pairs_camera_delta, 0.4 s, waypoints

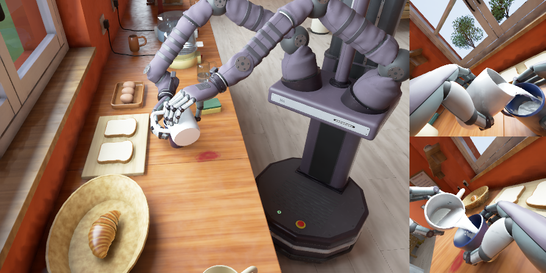R -97 -32 1123, 60 67 -43, -78 39 -48, 72, tips 15 -1 140, 21 87 140, 4 86 140, -13 85 136, -27 85 121. L -71 -48 1016, -39 85 36, 80 12 59, 80, tips 17 4 140, 21 -90 141, 4 -91 141, -13 -91 136, -27 -88 120. Camera 737, -2 -79 -62

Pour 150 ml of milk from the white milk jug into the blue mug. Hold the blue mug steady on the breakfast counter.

R: position x=+0 y=+0 z=+0 grip=-15 thumb thumb_x=+0 thumb_y=+15 thumb_z=+0 index index_x=+0 index_y=-10 index_z=-1 middle middle_x=+0 middle_y=-3 middle_z=-1 ring ring_x=+0 ring_y=-2 ring_z=+0 little little_x=+0 little_y=+0 little_z=+0 | L: position x=+0 y=-3 z=+0 rotation rx=-1.4 ry=+0.4 rz=-0.4 grip=-15 thumb thumb_x=+1 thumb_y=-36 thumb_z=-2 index index_x=-1 index_y=+20 index_z=-2 middle middle_x=+0 middle_y=+10 middle_z=-1 ring ring_x=+0 ring_y=+5 ring_z=+0 little little_x=+0 little_y=+0 little_z=+0
